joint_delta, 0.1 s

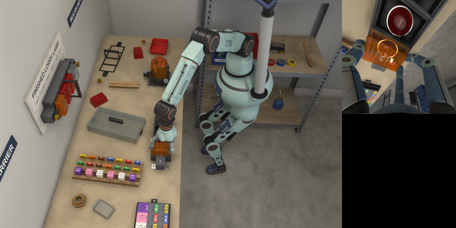R joints -44 47 76 -2 49 -124, 411 442 73, -3 7 -100, -98 19 4, 68, tips 0 -83 144, 17 12 147, -18 12 147. Torso joints 271. Base. Camera 506 1306 1323, -8 -65 -76, -99 12 0

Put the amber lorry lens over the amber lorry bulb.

R490509489468512529485t500515505i496490496m505490496 B500500500
